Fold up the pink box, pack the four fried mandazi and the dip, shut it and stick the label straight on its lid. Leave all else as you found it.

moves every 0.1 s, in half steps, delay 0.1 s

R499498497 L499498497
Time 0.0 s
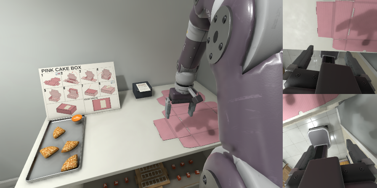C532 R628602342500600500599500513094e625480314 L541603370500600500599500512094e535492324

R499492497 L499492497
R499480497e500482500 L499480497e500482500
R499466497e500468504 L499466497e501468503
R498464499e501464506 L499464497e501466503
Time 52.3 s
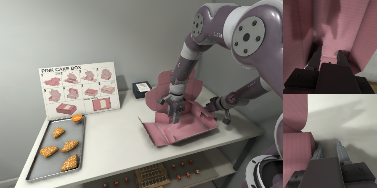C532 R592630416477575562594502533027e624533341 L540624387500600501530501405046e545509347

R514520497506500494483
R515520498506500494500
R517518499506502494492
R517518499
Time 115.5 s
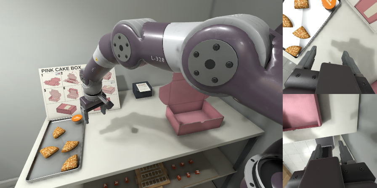C532 R616590381500600500596500528050e630475343 L446609375483597516570500571076e498515325

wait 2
L503496499
R506498499 L504496500
L506496499
L504496498
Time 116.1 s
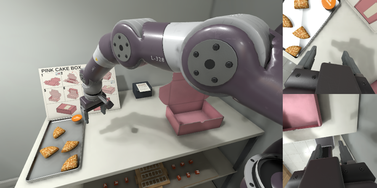C532 R616589381500600500596500528050e630475343 L446609376483597516570500571076e499515325

hold
hold
B501500500
B506505500
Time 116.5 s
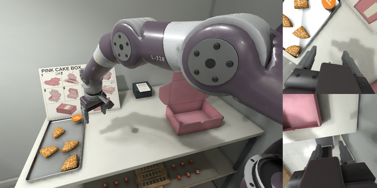C532 R616589381500600500596500528050e630475343 L446608376483597516570500571076e499515325

B516514500
B528523499
B537531499
B542536500
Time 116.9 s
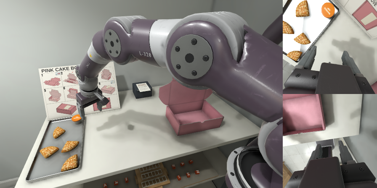C532 R609589387499600501596500528050e623475348 L438607382483597517570500571076e492515331

B543537500
B541534499
B536530499
B528523499
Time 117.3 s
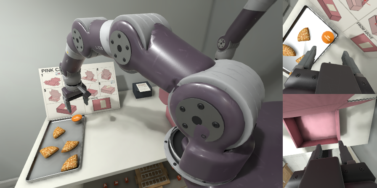C532 R586590402500600500596499528050e603475362 L416609397484597516570500571076e472515344

B517514500
hold
hold
hold
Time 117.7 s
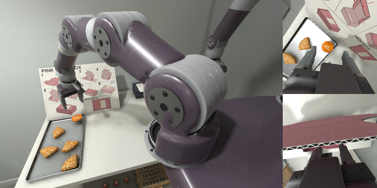C532 R580590406500600500596500528050e595475368 L410609402484597516570500571076e463514351

hold
hold
hold
hold
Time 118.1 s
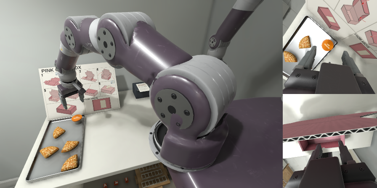C532 R581590406500600500596500528050e595475368 L411608401483597516570500571076e463515351

hold
hold
hold
L502542494498500499497
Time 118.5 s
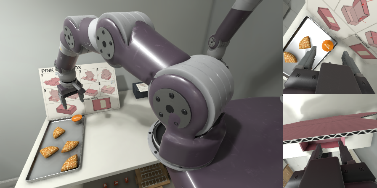C532 R581589406500600501596500528050e595475368 L411608401483597516570500571076e463515350

L498586492495500497500
L498590492
L499576494498500499497
L503562495
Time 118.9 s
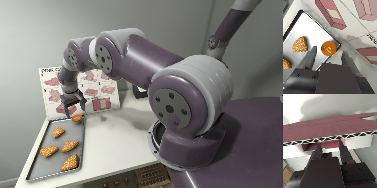C532 R581589406500600500596500528050e594475368 L410624400485598514570501571070e462528351

L505552496502500501497
L504528498502500501500
L502508497500500500497
hold
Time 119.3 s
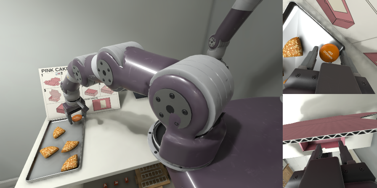C532 R581589406500600500596500528050e595475368 L410634399486598514570500571064e462540351

L503496499502500501497
hold
L504496498500500500497
hold
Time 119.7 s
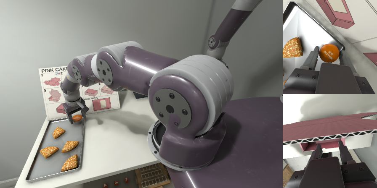C532 R581589406500600500596500528050e594475368 L410634399485598514571500571058e462539351

L501498498500500500497
hold
L504498498500500500497
hold
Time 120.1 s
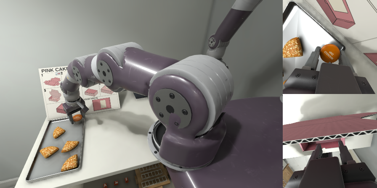C532 R581589406500600500596500528050e594475368 L410634399486598514571500571055e462540351

L503490499
L501460498500500500497
L502424497
L504396498502500501500
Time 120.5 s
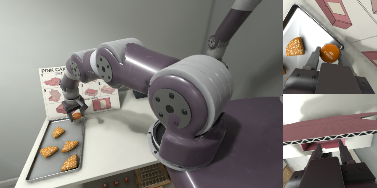C532 R581589406500600500596500528050e594475368 L410628399486598514571500571054e461536351

L504392498502500504500
L504428498
L504472498
hold
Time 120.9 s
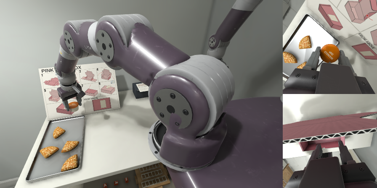C532 R581589406500600500596500528050e594475368 L410611399484597515571501571053e462517350

hold
hold
hold
hold
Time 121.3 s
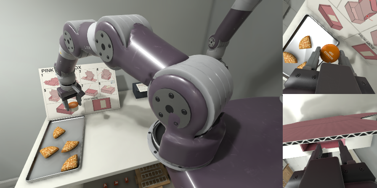C532 R581589406500600500596500528050e594475368 L410611399484598515571501571053e462517350

L502494497
hold
hold
hold
R540498509500506500500 L560494491498500496500
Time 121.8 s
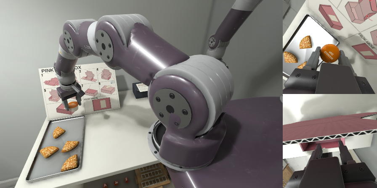C532 R581589406500600500596500528050e594475368 L410611399484598515571501571053e462517350

R578498519500512500500 L618490483495502492500
R595500522500516500500 L642486479494504491500
R595500522500516500500 L643486477494506491500
R589498524500514500500 L638490477492506490500
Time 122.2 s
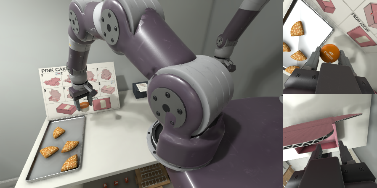C532 R594590410500600500598500520050e602475370 L430610397488598513571500570053e470504351

R586498524500514500500 L634492476492508490500
R588500523501514498500 L631492477492510490500
R584500520501512498500 L635490477491512492500
R554498513 L638490477491516492500
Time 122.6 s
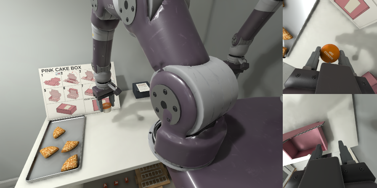C532 R613590415499600500600501509050e612477373 L459608392494600508575499566053e484493353

R519498503 L635490477490518494500
L633492485492518495500
L631496496495518497500
L632500506498516499500
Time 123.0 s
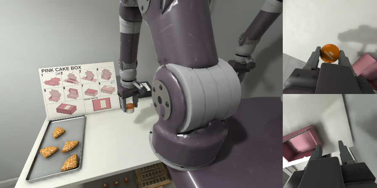C532 R620590417499600500600501507050e616478374 L489606388498600502583500556053e500487355

L632502513502516501500
L633502518503514502500
L632500520504514500500
L633502518503514499500
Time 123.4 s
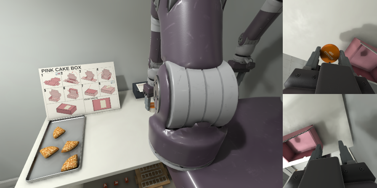C532 R620590417500600500600500507050e616478374 L517607391496600502589502546053e519487357

L630502519504510500500
L632502520506508499500
L633502518506508499500
L635500519507506497500
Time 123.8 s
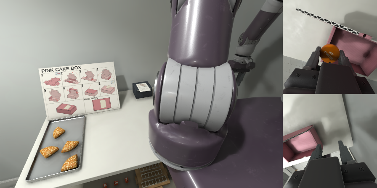C532 R620590417500600500600500507050e616478374 L546607396495600505592502539053e538490357

L624500517505504496500
L576500511
L527498503
hold
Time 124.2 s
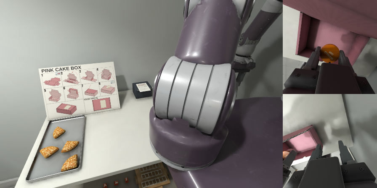C532 R621590417500600500600500507050e616478374 L571608400496600508593501536053e551496356

hold
hold
hold
R499498497 L499500497
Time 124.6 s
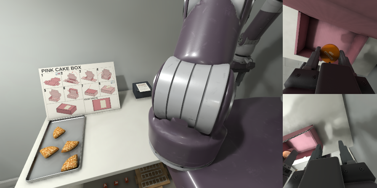C532 R620590417500600500600500507050e616478374 L571608400497600509593500536053e551496356

R495498497 L497502498
hold
hold
L498498496502500501500
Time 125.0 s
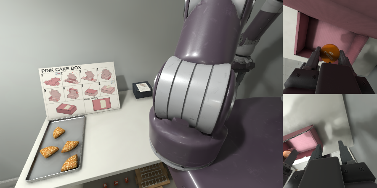C532 R620590417500600500600500507050e616478374 L571608400497600509593500536053e551496356

L499498497
L500514500
L499544502
L497568501
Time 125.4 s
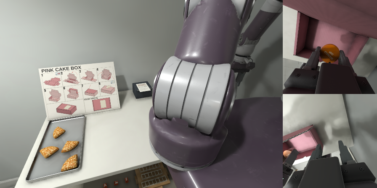C532 R620590417500600500600500507050e616478374 L571610400496599509593500536053e552497357

L499574502
L500564500
L498550499
L498538499
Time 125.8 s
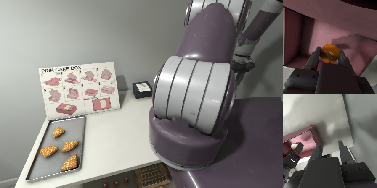C532 R620590417500600500600500507050e616478374 L571625401496600509593501536053e554510361

L499534497
L499524497501500498509
hold
L498500499
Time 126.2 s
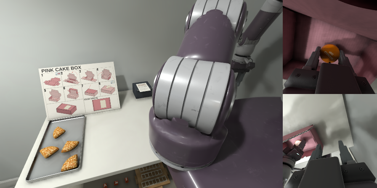C532 R620590417500600500600500507050e615478374 L571633401496600509593500536055e554517362

hold
hold
hold
L499460497
L498418496
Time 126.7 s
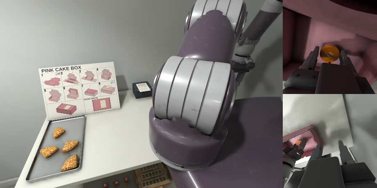C532 R620590417500600500600500507050e616478374 L571632400496600509593500536062e554517362

L498394496
L489390495
L443428490500496500500
L394474484500492500503
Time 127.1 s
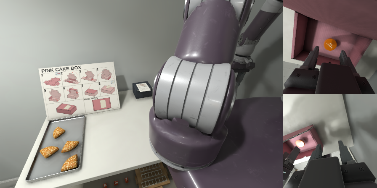C532 R620590417499600500600501507050e616478374 L569611401497599510593499537062e551499358

L370496481500488500500
L361500480502484501500
L362500478502482501500
L363500477502482501500
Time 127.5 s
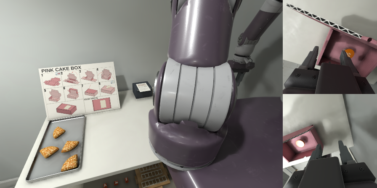C532 R620590417500600500600500507050e616478374 L541610397497599511589498545065e536492358

L362500478503480502500
L362500478503478502503
L361500480502478504500
L363500481502478504500
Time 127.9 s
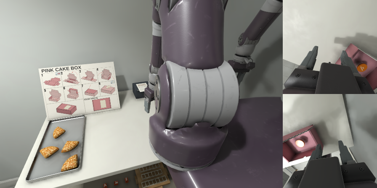C532 R620590417500600500600500507050e616478374 L511610393495599512581497558068e518489357

L364500480502478504500
L363500481502478504503
L361498480502480504500
L360498482502482504500
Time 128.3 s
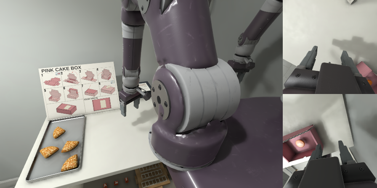C532 R620590417500600500600500507050e616478374 L481611389492599513571497571071e499490355

L361498483502484504500
L363500481501486506500
L361500480501486506500
L362498478501488506504
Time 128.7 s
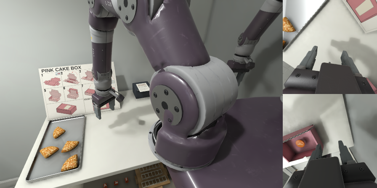C532 R619590417500600500600500507050e616478374 L451612385488598513562497578071e481493351

L360498477501492506500
L362500478500494507500
L362500478500496507500
L363498481500496507500
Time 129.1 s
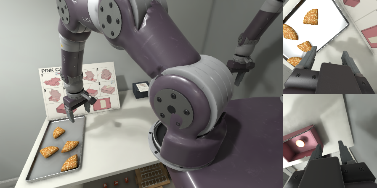C532 R619590417500600500600500507050e616478374 L421612381485598513558498582075e466501345

L365498481500498507500
L375500480500500507503
L423498487501500506500
hold
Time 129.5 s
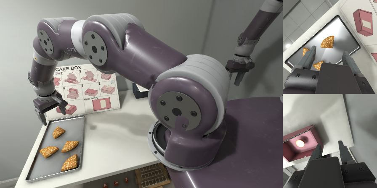C532 R619590417500600500600500507050e616478374 L394612377482597513557500582078e454515339

L499496497
hold
hold
R501498498
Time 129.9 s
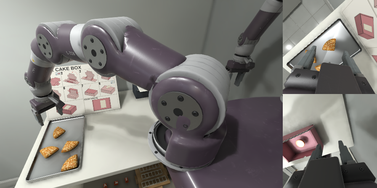C532 R619590417500600500600500507050e616478374 L393612377480597513557500582078e453517339

hold
L501498498
hold
L503504499500498500497
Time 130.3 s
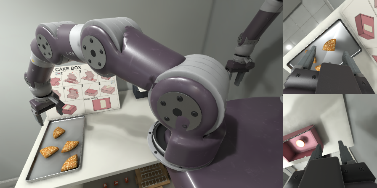C532 R619589417500600500600500507050e616478374 L392612377480597513557500582078e453517339

L503540499499492497500
L502578501500488496497
L500584500499488497500
L501574498500492500497
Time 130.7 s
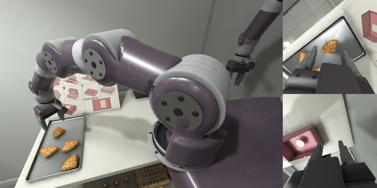C532 R619590417500600500600500507050e616478374 L393624377482598511552500586072e452527339

L501560498
L503550499502500501497
L503528499
L501508498500500500497
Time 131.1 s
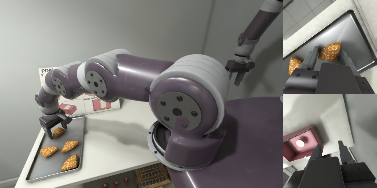C532 R619590417500600500600500507050e616478374 L393637377482598511550499587066e453543339

L501498498
L501496498502500501497
hold
L503496499499500502497
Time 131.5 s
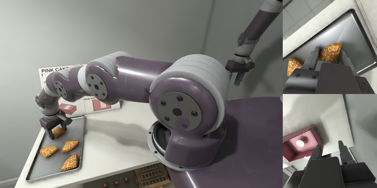C532 R619590417500600500600500507050e616478374 L392637377482598511550499587060e453545339

hold
L503496499500500500497
hold
L502498497500500500497
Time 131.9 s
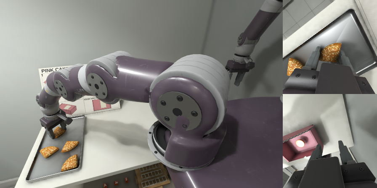C532 R619590417500600500600500507050e616478374 L393637378482598511550500587054e453544339

hold
L501496498502500501497
hold
L504498498500500500497
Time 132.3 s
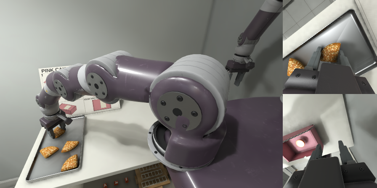C532 R619590417500600500600500507050e616478374 L392637378481598511550499587049e453544339

L504498498
L503498499500500500497
hold
L502490497
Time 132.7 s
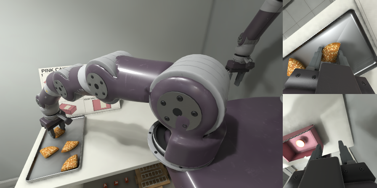C532 R619590417500600500600500507050e616478374 L393637378482598511550499587044e453544339

L502460497
L504426498
L503398499
L504390498502500501500
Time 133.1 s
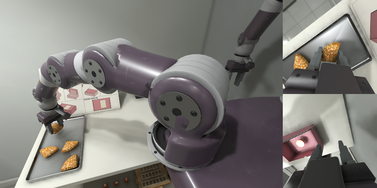C532 R619590417500600500600500507050e616478374 L392627377481598511550499587044e452534340

L504428498
hold
L501496498
hold
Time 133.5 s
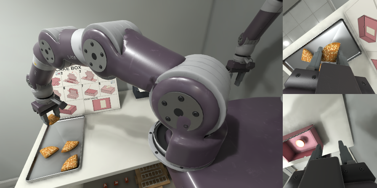C532 R620590417500600500600500507050e616478374 L393615377481597512550499587044e453520339

hold
hold
L563492502498504496500
L620490505497508493500
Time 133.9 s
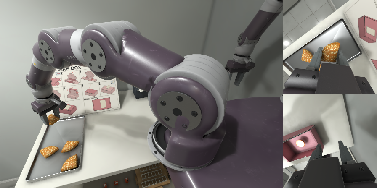C532 R619590417500600500600500507050e616478374 L394615377482598512550499587044e453520339

L641488507495510492500
L643490506495512492500
L643492506494514491500
L639492505494516491500
